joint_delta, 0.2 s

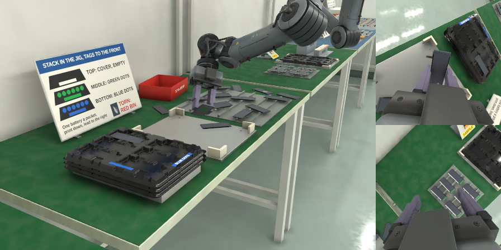R joints -2 0 28 124 2 -94 -2, 427 -458 227, 41 -23 -88, -46 -89 2, 94. L joints -31 48 -6 111 45 -106 122, 207 557 107, -30 57 -76, 62 72 30, 37. Torso joints 550. Base. Camera -451 1488 481, 57 -74 -36, -79 -61 1

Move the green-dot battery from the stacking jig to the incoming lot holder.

R500500501500500500499500 L519548446498484466578490 B500500500
